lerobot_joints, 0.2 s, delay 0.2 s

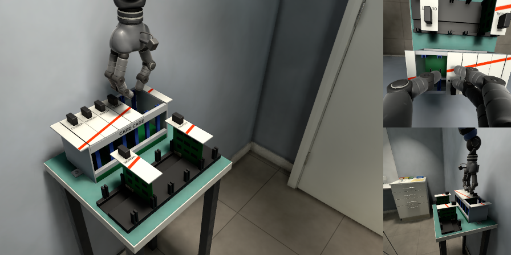R joints 117 21 -122 90 -65 27 72, 851 -78 191, 0 6 -100, 7 100 6, 24, tips 0 -24 176, 15 23 178, -15 22 178. Torso joints 648. Camera 275 429 652, 46 -63 -62, -79 -62 4
{"j1.pos": 117.5, "j2.pos": 20.5, "j3.pos": -122.1, "j4.pos": 89.6, "j5.pos": -65.2, "j6.pos": 26.7, "j7.pos": 72.1, "grip.pos": 16, "thumb_x.pos": 0.0, "thumb_y.pos": -23.9, "thumb_z.pos": 176.3, "index_x.pos": 15.2, "index_y.pos": 22.9, "index_z.pos": 177.8, "middle_x.pos": -15.2, "middle_y.pos": 22.2, "middle_z.pos": 178.2, "t1.pos": 647.8}

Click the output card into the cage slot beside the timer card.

{"j1.pos": 120.0, "j2.pos": 28.2, "j3.pos": -120.6, "j4.pos": 105.4, "j5.pos": -64.2, "j6.pos": 21.5, "j7.pos": 79.2, "grip.pos": 16, "thumb_x.pos": 0.0, "thumb_y.pos": -23.4, "thumb_z.pos": 176.3, "index_x.pos": 15.2, "index_y.pos": 22.8, "index_z.pos": 177.7, "middle_x.pos": -15.2, "middle_y.pos": 22.4, "middle_z.pos": 178.1, "t1.pos": 647.3}
